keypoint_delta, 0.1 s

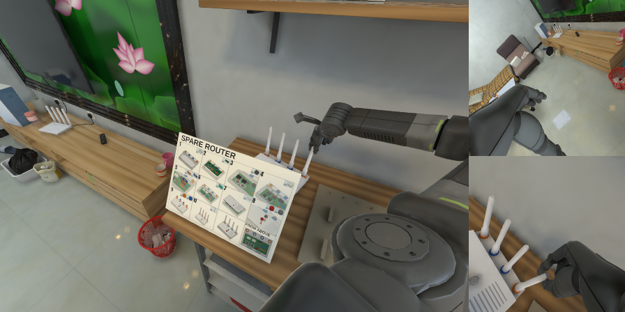R 312 459 571, 1 100 2, 34 -2 94, 0, tips 7 39 124, 26 52 125, 6 45 69, -10 42 62, -21 41 56. L -511 212 -121, 0 100 0, 76 0 -65, 96, tips 15 12 123, 21 -106 124, 4 -106 125, -13 -107 122, -28 -104 102. Base. Head -39 40. Camera 638, 1 66 75, 100 -1 0

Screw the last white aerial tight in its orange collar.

R500500500t510506499i496491496m500500499l500500500 L500500500 B500500500
